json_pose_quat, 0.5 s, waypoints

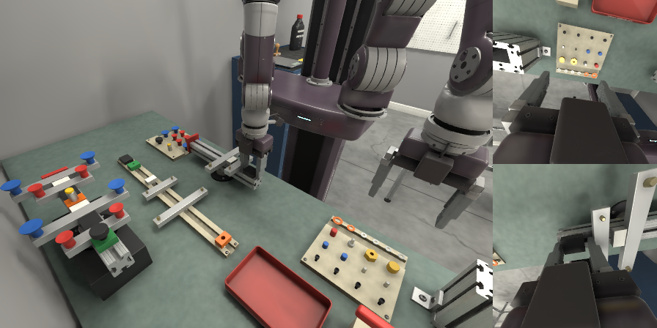R 300 9 82, 0 0 -100, 2 -100 0, 49. L 320 371 219, 0 1 -100, 0 -100 -1, 94. Base. Camera 710 333 501, -60 -51 -61, -66 75 3
{"right": {"position": [0.300, 0.009, 0.082], "rotation": [0.002, 1.000, 0.009, -0.001], "gripper": 0.049}, "left": {"position": [0.320, 0.371, 0.219], "rotation": [0.003, -1.000, 0.000, -0.001], "gripper": 0.094}, "base": [0.000, 0.000, 0.000]}

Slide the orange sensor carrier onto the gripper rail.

{"right": {"position": [0.316, 0.016, 0.107]}, "left": {"position": [0.320, 0.371, 0.218], "rotation": [0.004, -1.000, 0.000, -0.001]}}
